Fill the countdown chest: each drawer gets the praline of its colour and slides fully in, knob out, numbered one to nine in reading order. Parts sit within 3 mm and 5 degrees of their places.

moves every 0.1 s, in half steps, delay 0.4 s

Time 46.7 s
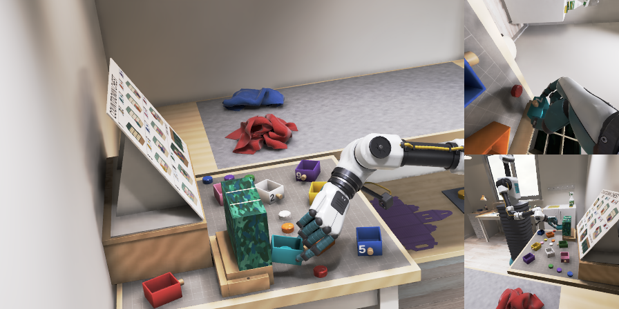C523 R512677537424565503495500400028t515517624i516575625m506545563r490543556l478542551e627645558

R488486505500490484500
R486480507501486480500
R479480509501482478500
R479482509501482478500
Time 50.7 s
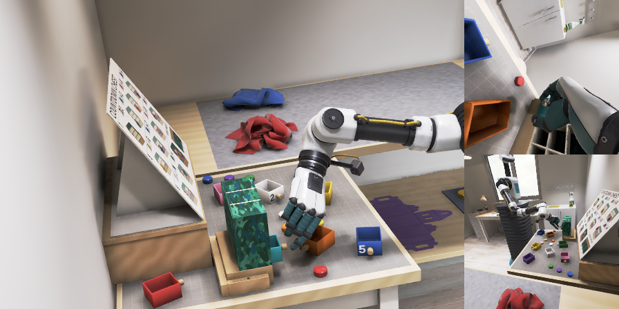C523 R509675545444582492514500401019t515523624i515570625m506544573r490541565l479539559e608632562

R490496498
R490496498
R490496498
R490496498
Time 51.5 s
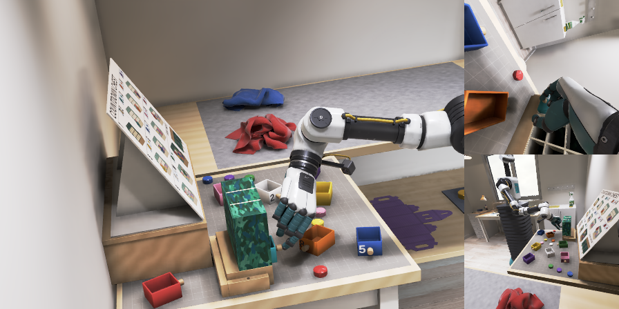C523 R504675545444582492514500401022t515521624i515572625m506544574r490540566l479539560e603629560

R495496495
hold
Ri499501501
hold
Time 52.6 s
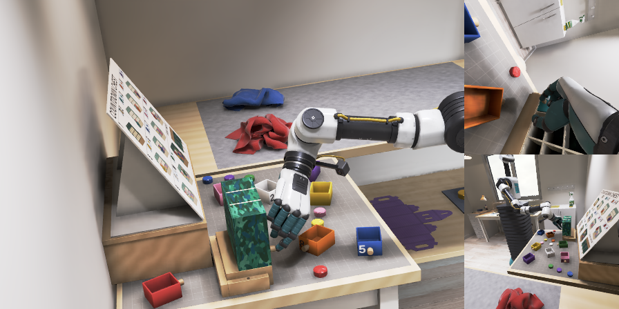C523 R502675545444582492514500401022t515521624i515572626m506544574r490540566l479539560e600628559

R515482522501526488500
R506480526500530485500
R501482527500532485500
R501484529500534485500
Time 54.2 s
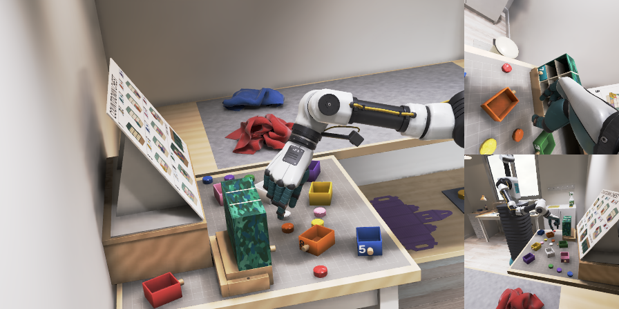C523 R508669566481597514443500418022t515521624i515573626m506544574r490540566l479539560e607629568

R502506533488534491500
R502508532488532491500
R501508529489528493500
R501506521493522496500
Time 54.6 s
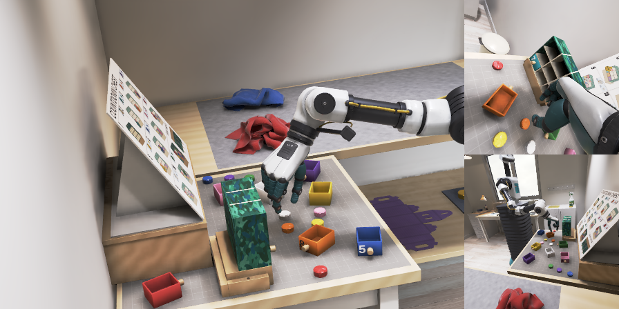C523 R508670574493599509423500436022t515521624i515573626m506544574r490540566l479539560e606627570

R503502513495516497500
hold
R502496500
hold
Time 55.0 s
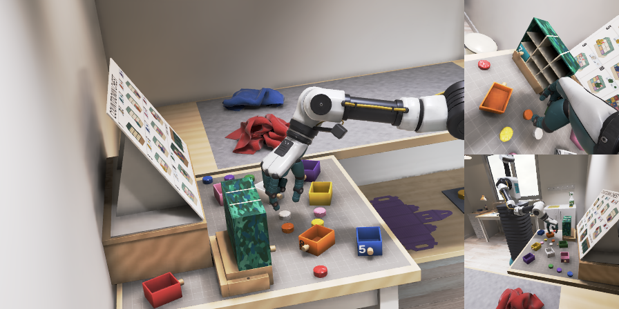C523 R509672580499600502413500451022t515521624i515573626m506544574r490540566l479539560e606626572

hold
hold
hold
hold
hold
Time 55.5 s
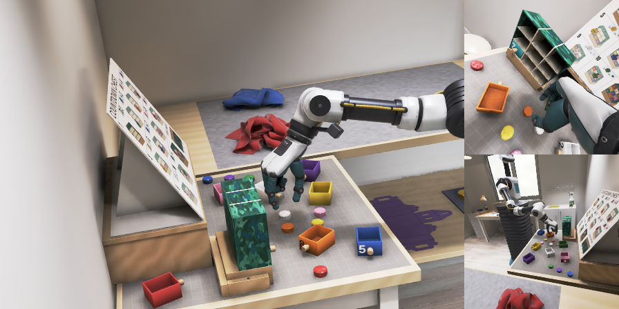C523 R509672581500600500410501456022t515521624i515573626m506544574r490540566l479539560e606626573

hold
R505494497
hold
R502496499
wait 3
R502508499
R502524499
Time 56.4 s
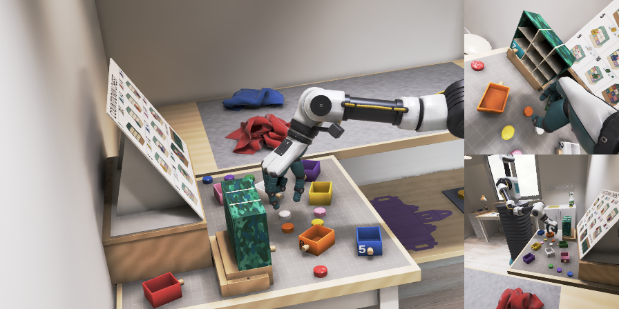C523 R509672581501600500410501456022t515521624i515573626m506544574r490540566l479539560e606626573

R504542499
R504552501
R502548500500500502500
R500534498
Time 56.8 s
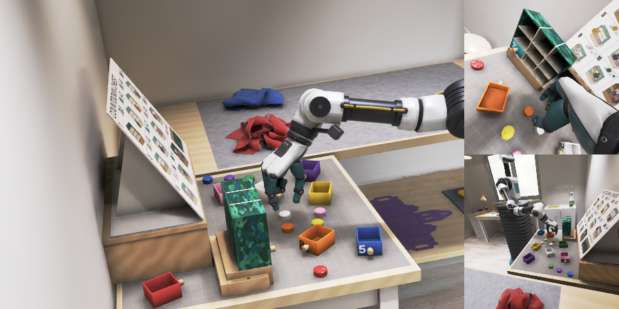C523 R509675581501600500410501456022t515521624i515573626m506544574r490540566l479539560e606626572

R503520497
R503512497
hold
hold
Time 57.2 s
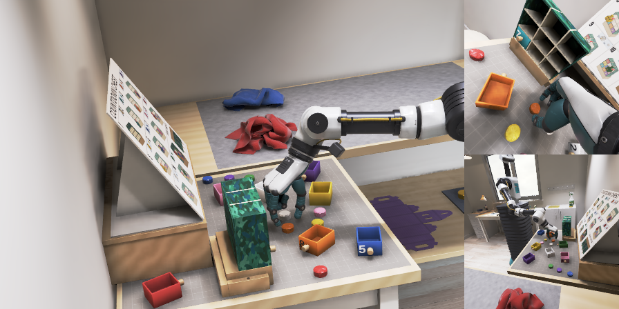C523 R509685581500600500410500456022t515521624i515573626m506544574r490540566l479539560e605626570

hold
Rt500509501i500493500
hold
Rt500504500i500493499
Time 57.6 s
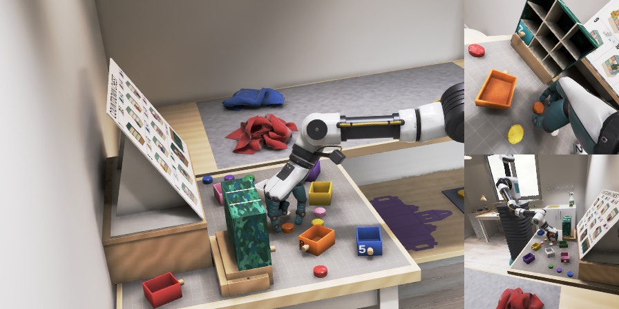C523 R509687581500600500410500456022t515521624i515573626m506544574r490540566l479539560e604627569

Rt500501499i500496499
Rt500504498i501493498m500500498r500500498l500500499
Ri501495499m500500497r500500497l500500497
Rm500500497
Rm500500497r500500497l501500497
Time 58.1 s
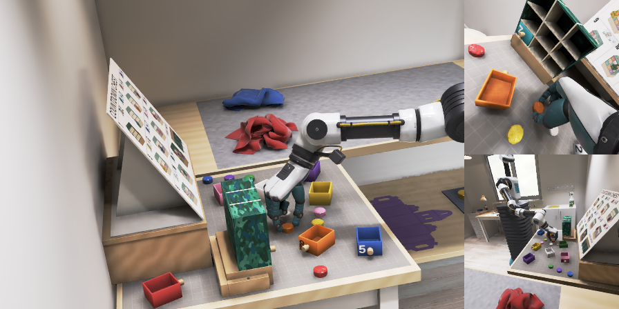C523 R509687581500600500410500456014t515526624i515566625m506544574r490540566l479539560e604627569

Rm500500497l500501498
Rr500501498
hold
hold
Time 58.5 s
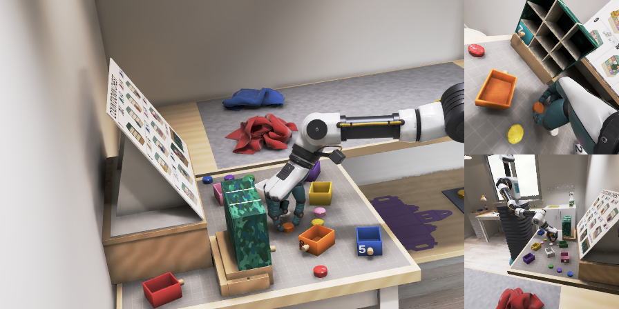C523 R509687581500600500410500456013t515527624i515566625m507544570r490540562l479539556e604627569

R504488499
R504480499
R502462499
R505446495
R512436485502504500500
R522440470500510500500
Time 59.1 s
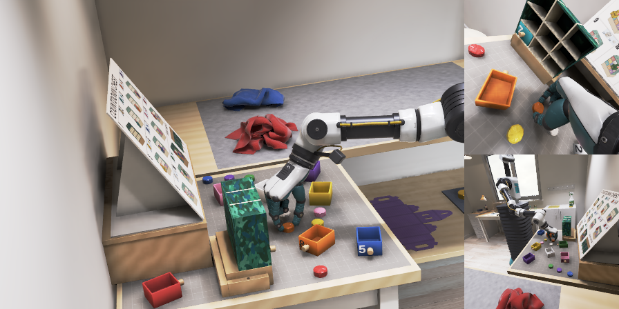C523 R509686581500600500410500456013t515527624i515566625m507544569r490541561l478540555e605627570

R535456453500520498500
R546472439500526498500
R551486430500528500500
R548492432500528500500
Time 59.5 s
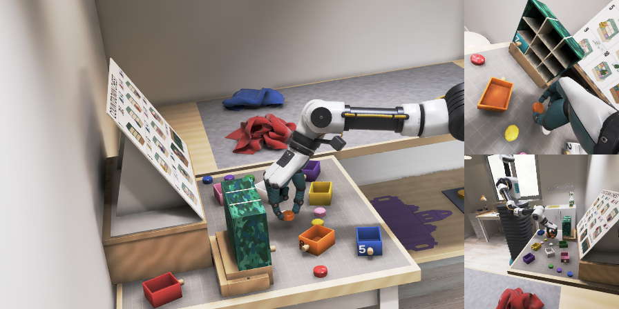C523 R510676579499600501410500457013t515527624i515566625m507544569r490541561l478540555e610629572

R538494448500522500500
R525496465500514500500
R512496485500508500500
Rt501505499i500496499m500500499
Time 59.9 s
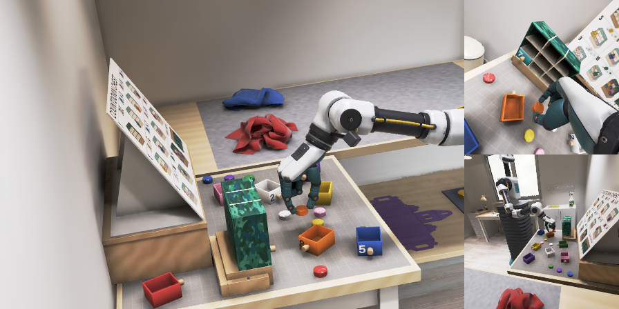C523 R519671567500600501403500474013t515527624i515566625m507544569r490541561l478540555e621639567

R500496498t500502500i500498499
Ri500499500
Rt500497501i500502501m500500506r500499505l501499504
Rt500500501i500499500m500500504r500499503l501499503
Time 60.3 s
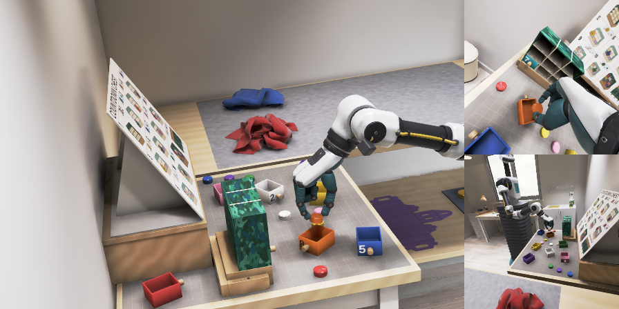C523 R523671561500600501401500484008t515530623i516562625m507544569r490541561l478540555e624641564

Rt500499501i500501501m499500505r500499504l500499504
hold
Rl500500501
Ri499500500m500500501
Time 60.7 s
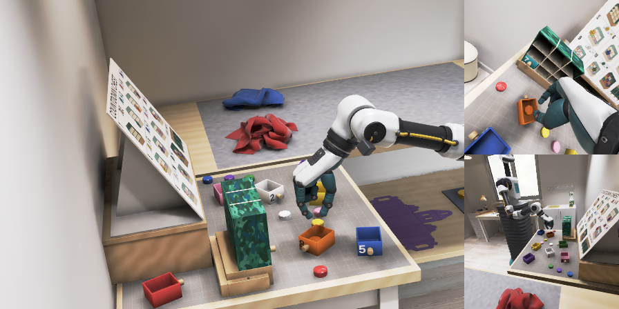C523 R523671561500600501401500484008t515530624i516563625m507543571r490540563l479539557e624641564

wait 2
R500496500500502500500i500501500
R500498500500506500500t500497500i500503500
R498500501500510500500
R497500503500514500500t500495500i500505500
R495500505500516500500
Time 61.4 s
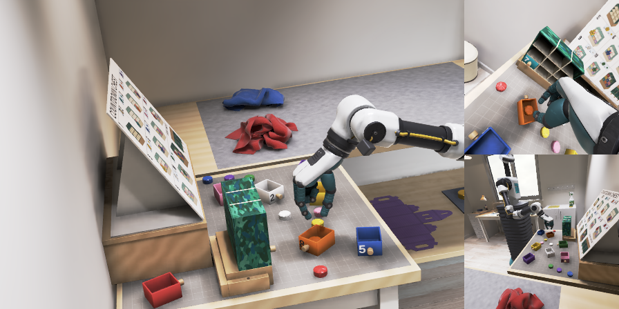C523 R523671561500600501401500484009t515530624i515563626m506543574r490540566l479539560e624641564

R495500505502516500500t500496500i500505500
R495502505502516500500t500496500i500504500
R495500505500518500500t500495500i500505500
R495500505500518500500t500495500i500505500
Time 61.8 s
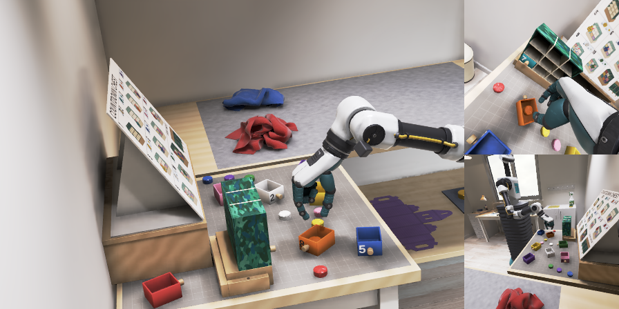C523 R522671562500600500400500492015t515526624i515567626m506543574r490540566l479539560e623642562

R495500505500516502500t500496500i499504500
R493500504500516502500t500495500i499504500
R495500505500518500500t500495500i500504500
R495500505502518500500t500495500i500505500
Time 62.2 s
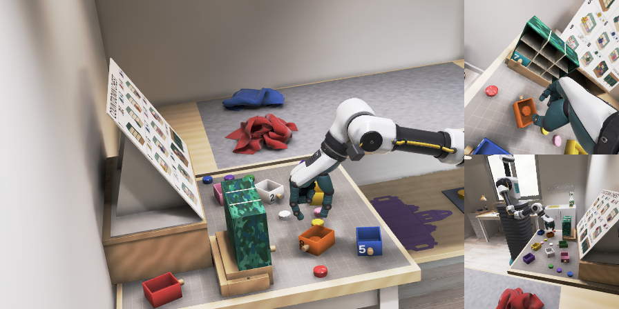C523 R521672564500600500400500506023t515520624i516574626m506543574r490540566l479539560e622642559

R495502505502516500500t500496500i500504500
R495502505500516500500t500495500i500505500
R495500505500518500500t500495500i500505500
R495500505500518500500t500495500i500505500
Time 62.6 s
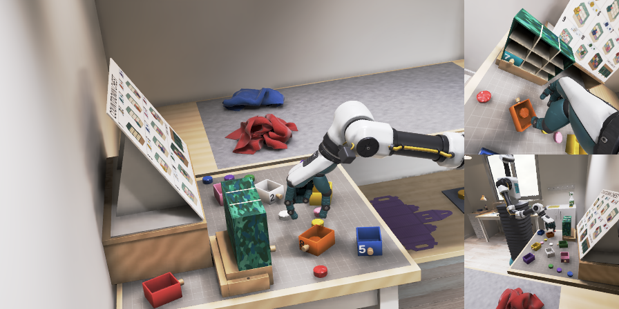C523 R519673565500600500402500518031t515515624i515579626m506543574r490540566l479539560e621642557

R495500505500518500500t500495500i500505500
R494500507500516500500t500495500i500504500
R495502505502516500500t500494500i500506500
R495500505502518500500
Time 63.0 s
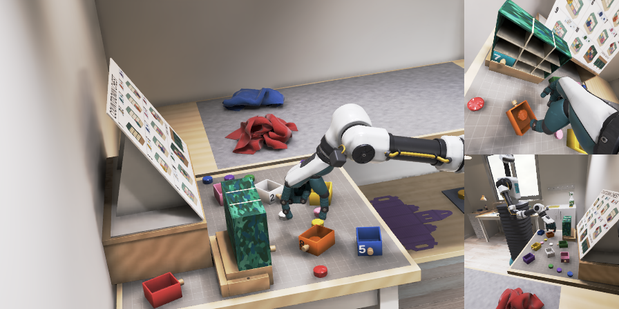C523 R518674566500600500404500528039t515510624i515584626m506543574r490540566l479539560e619642554

R495500505500518500500t500495500i500505500
R495500505500516500500t500496500
R495502505500516500500t500495500i500505500
R495500505500518500500t500496500
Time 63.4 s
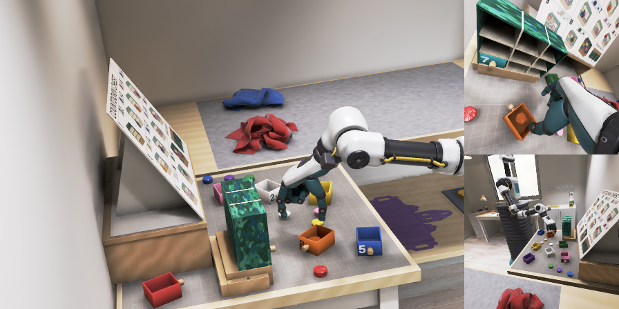C523 R516675568500600501408500539048t515504625i515590626m506543574r490540566l479539560e617641552

R494500507500518500500t500495500i500505500
R495500505502516500500
R495500505501516502500t500495499i500504499
R495500505500518502500i500503499
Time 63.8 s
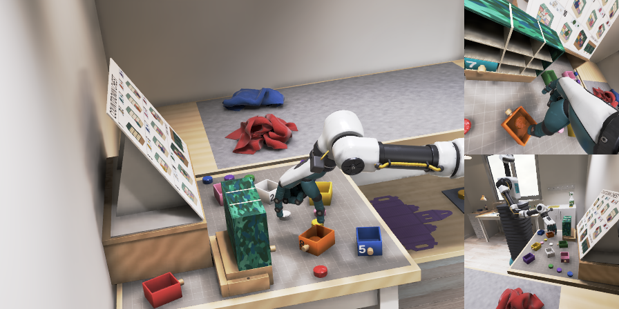C523 R515676569500600500414500550057t515498625i515596626m506543574r490540566l479539560e614640550

R497500505500518500500t500495499i500505499
R495500505500516500500
R495500505500514500500i500504499
R497500503500512500500
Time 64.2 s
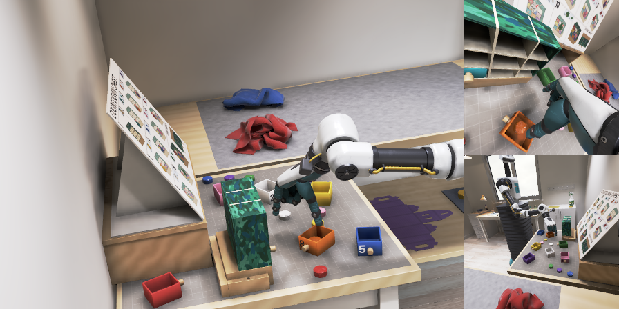C523 R513677571500600500421500562065t515492624i515600625m506543574r490540566l479539560e612639548

R500498502500508500500
Rt500499500
R502494499502502500500
R502496499
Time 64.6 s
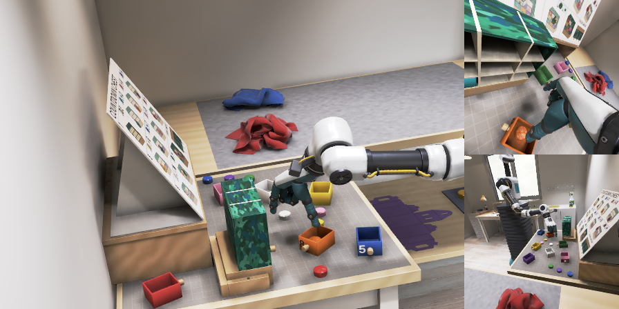C523 R511678572500600500428500570071t515488623i515605624m506543574r490540566l479539560e609638547

hold
hold
hold
hold
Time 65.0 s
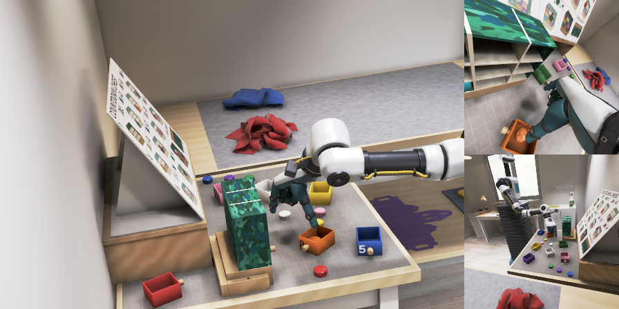C523 R511677572500600500430500571072t515487623i515605624m506543574r490540566l479539560e609637547

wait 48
R500504498
R500516498
R500526498498498500500
R500530498
R502522500
R502512499
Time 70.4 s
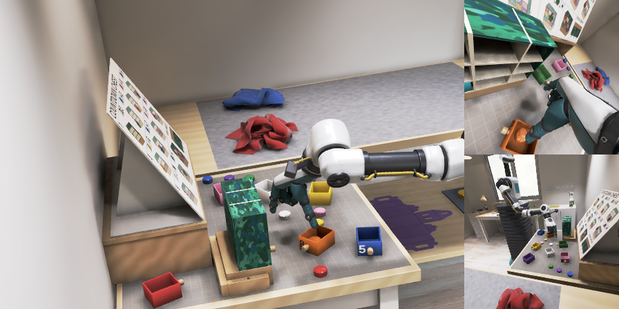C523 R511679572500600501430500571072t515487623i515605624m506543574r490540566l479539560e609637546

hold
hold
Rt501500500
R505496497
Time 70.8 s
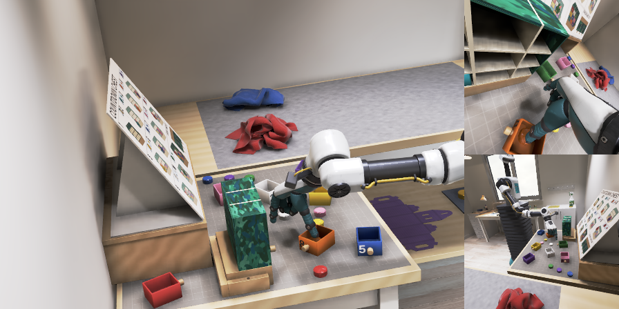C523 R511684572500600500429501570072t515487623i515605624m506543574r490540566l479539560e609637546

R507496498
R509496496t501501500
hold
R507498498
Rt499500500
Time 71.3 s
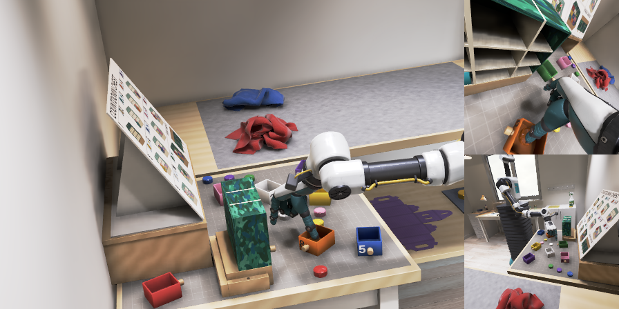C523 R512685572500600500429501570072t515487623i515605624m506543574r490540566l479539560e609638546

R502494499
R502484499
R502472499
R502462499
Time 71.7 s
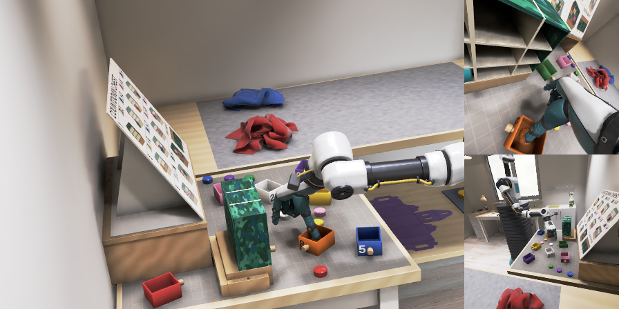C523 R512685572500600500429500570071t516488623i515605624m506543574r490540566l479539560e610638546

R502458499
R502470499
hold
hold
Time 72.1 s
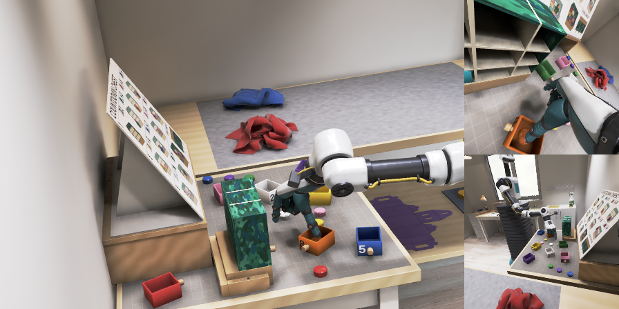C523 R513682572500600500429501571072t515488623i515605624m506543574r490540566l479539560e610638547

hold
hold
hold
hold
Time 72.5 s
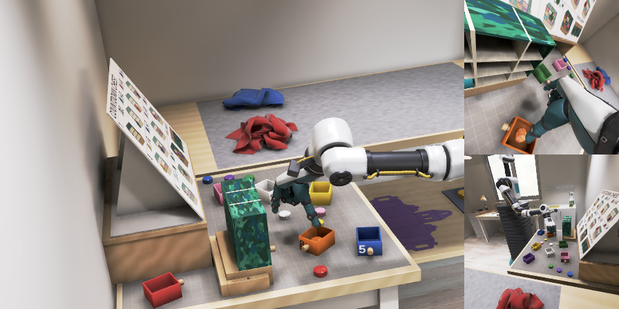C523 R513678572500600500429500570072t515488623i515605624m506543574r490540566l479539560e610638547

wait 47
Rt500503501i500497501
R503494497502500499500t500501500i500499500
R504494493505500497500t500502501i500498501
R503494486508500494500
R504492483511500490500t500503501i500496501
R505490481514500487500i500497501
R507490479516500485500t500505501i500495501
R507492479516500485500t500505501i500495501m500500499r500500499l500500499
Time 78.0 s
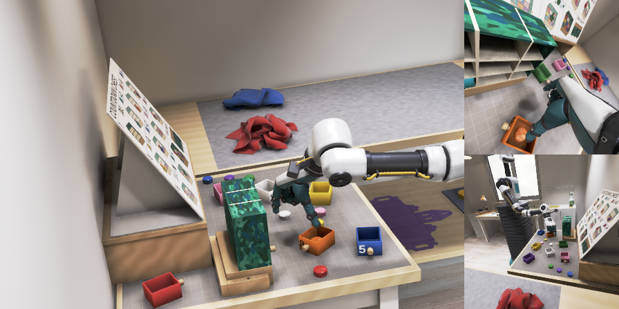C523 R513677571503600502429500570068t515490624i515603624m506543574r490540566l479539560e609638545

R507492479514500487500t500504500i500496500m501500500r499500500l501500500
R507492479514500487500t500503500i500498500m501500500l501500500
R505492479514500487500t500502499i500498499m500500501r500500501l500500501
R507492479514502485500t500503500i500497500m499500500
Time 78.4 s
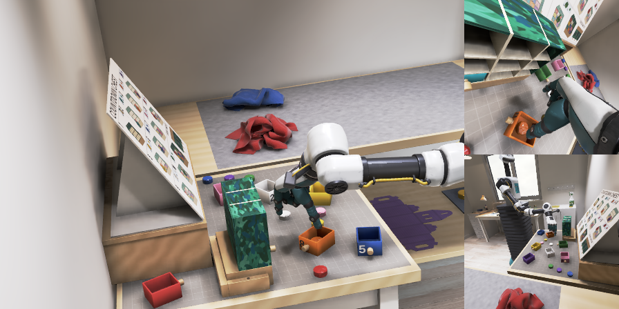C523 R514676567512598513429500571061t515495625i515597626m506543574r490540566l479539559e606636539

R505490479516500485500t500504500i500497500
R507492479516500485500t500505500i500496500
R507492479514500487500i500496500
R507492479514500487500t500504500i500496500
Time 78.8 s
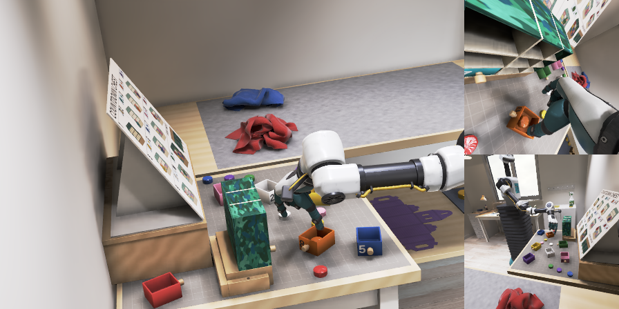C523 R516675563523594523430500571054t515499625i515593626m506543574r490540566l479539560e603633534

R507492481514500487500t500504500i500496500
R507494481514500487500t500504500i500496500
R506494483513500489500t500504500i500496500
R506494485511500490500t500500499i500499500
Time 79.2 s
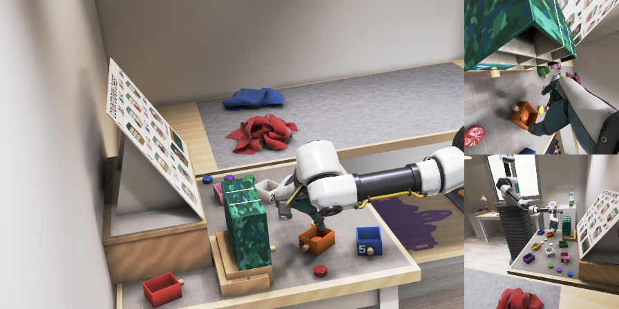C523 R517674560531590531429500571047t515504625i515589626m506543574r490540566l479539560e600630529

R505494489506500493500t500503500i500496500m500500498r500501498l500500498
R503494495503500497500t500502500i500499500m501500500r500501500l500500499
Rt500504500i500496500m500500499r500500499
Rt500501500i500501500m500500501r500500501
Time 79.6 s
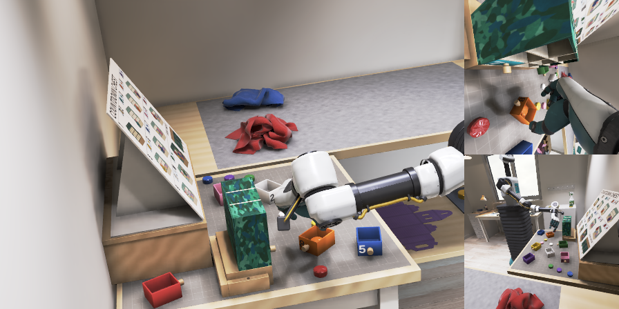C523 R518673557538584539429499571041t515508624i515585626m506543574r490540566l479539560e597627525

Rl501500501
Rt500499500
hold
hold
hold
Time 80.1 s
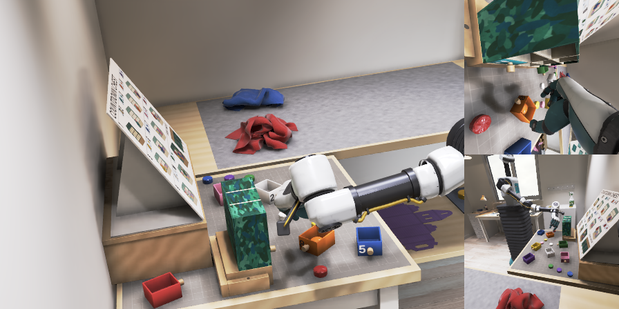C523 R518673557540583540429500571039t515510624i515584626m506543574r490541566l479539560e596626525

hold
R502514499
R502532499
R502548499
R500550498
R502542499
R502524499
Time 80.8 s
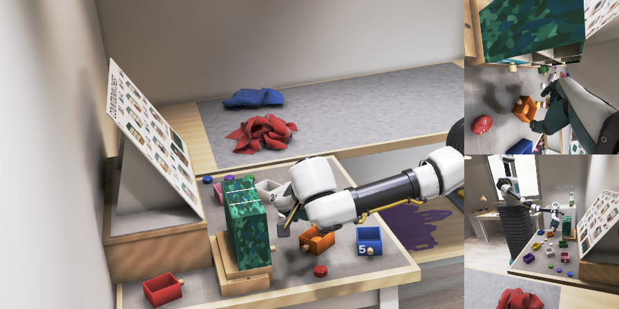C523 R518678557540582540429500571039t515510624i515584626m506543574r490541566l479539560e596625525

R502508499
hold
hold
Rt500505500i500495500
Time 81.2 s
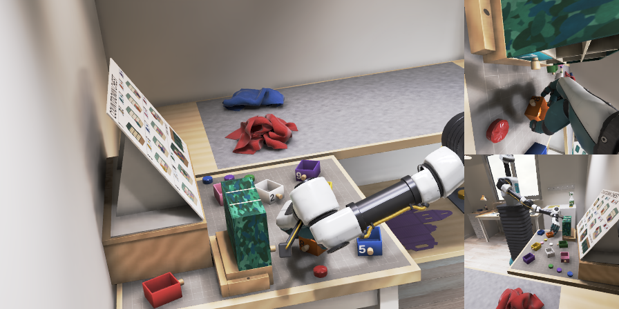C523 R518685557540582540429500571039t515510624i515584626m506543574r490541566l479539560e594623525

Ri500491500
Rt500505500i500496500
Rt500504500i500495500
Rt500499500i500498500
Rt500506500i500491499m500500499r500500499l500500499
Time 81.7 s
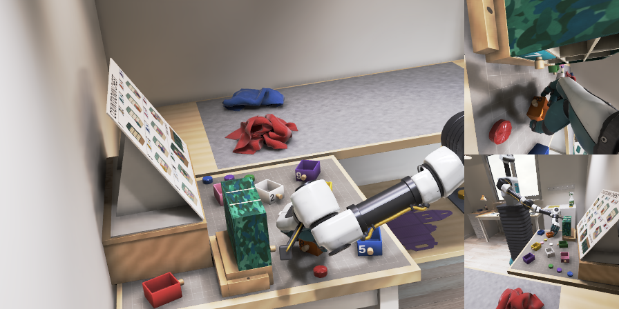C523 R518686556540583540429500571033t515513624i515579626m506543574r490541566l479539560e594623525

Rt501513498i501486497m500500497r500500497l500500497
Rt501518497i502483496
Rm500500497r500500497l501500497
Rt501519497i502483497m500500497r500500497l501501497
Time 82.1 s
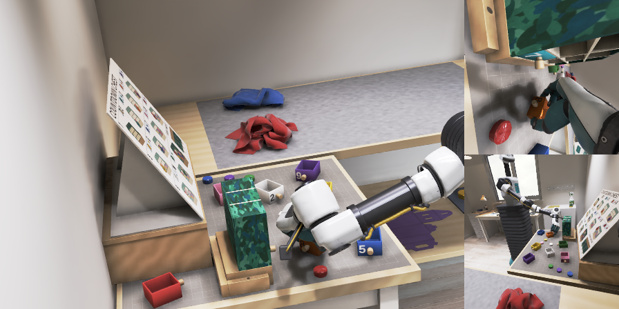C523 R518686557540583540429500571032t515514624i515577626m506543574r490541566l479539560e594623525

Rm500500497
Rm500500497r500500497l500500498
Rm500500497r500500497l500500498
hold
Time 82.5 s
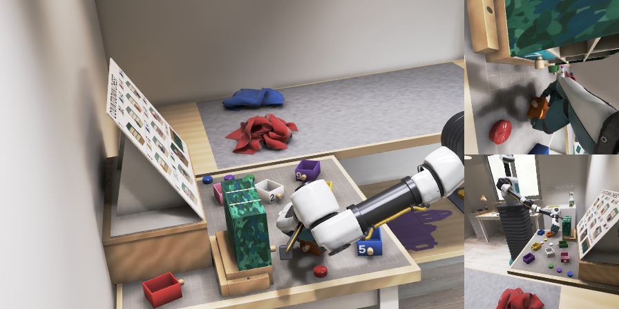C523 R518686557540583540429500571028t515516624i515574625m506544570r490540562l479539556e594623525

R502492499m500500497r500501497l500501498
R500484498
R501470496
R503452497m500501498r499501499l500501499
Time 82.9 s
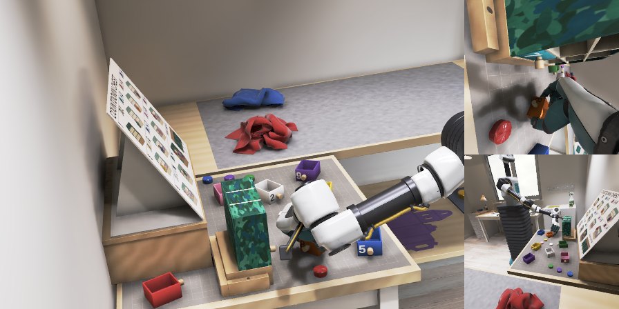C523 R518686556540583540429500571028t515516624i515575625m506544566r491540559l479540553e594623525

R504442499500494498500
R506444501500488498500
R509460504500480498500r500501499
R514476510500474500500
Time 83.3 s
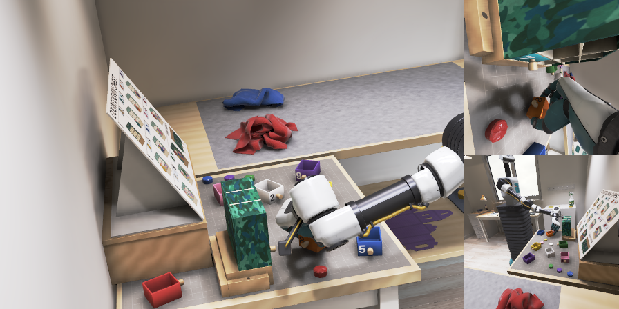C523 R518681556539583540429500571028t515516624i515575625m506544564r490541557l479541552e595625525

R517488513502466499500
R517492513502462499500
R517494513502460499500
R517494513502460500500
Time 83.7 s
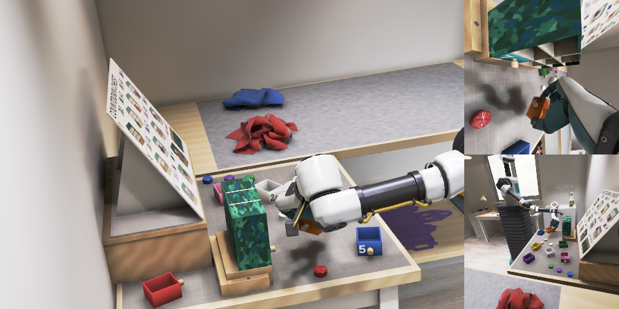C523 R519672558533582546419500559029t515516624i515575625m506545563r490542556l478541551e602631526

R517494513502460500500
R517494513502460500500
R517494513502460500500
R517494513502460500500
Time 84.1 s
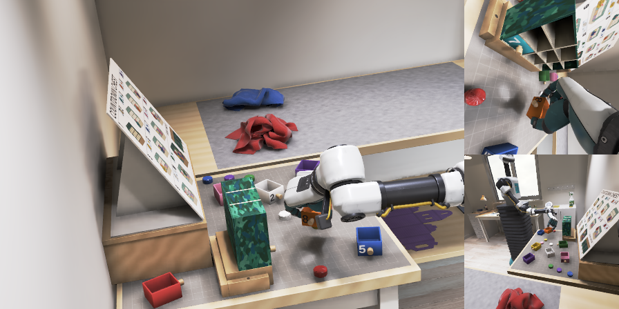C523 R522672561519581555406500533029t515516624i515575625m506545563r490543556l478541551e613640529

R518494511502460500500
R516494508502460500500
R516494502500460500500
R515494491500460500500
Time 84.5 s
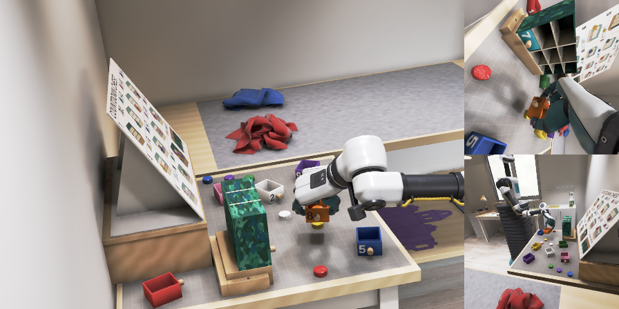C523 R525671564503581559400500505029t515516624i515575625m506545563r490543556l478541551e623646534

R513494483502462500500
R512494476502462500500
R511494474502460500500
R511494474500460500500
